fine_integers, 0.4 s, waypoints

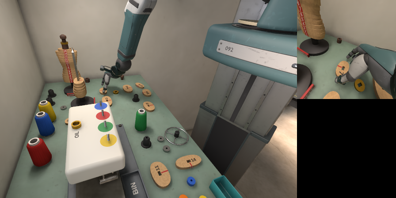R 162 -641 34, 39 -17 -90, -40 -92 0, 52, tips 15 1 124, 15 92 125, 6 44 74. Base. Camera 514 99 478, -59 -60 -54, -74 67 7
16226,-64123,3405,29174,-6094,6599,5203,1484,99,12419,1484,9247,12528,634,4358,7388,0,0,0

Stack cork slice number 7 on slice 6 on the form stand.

16241,-64114,1422,29175,-6086,6583,4055,1471,981,12421,1488,8391,12529,636,4373,7339,-2,0,-2
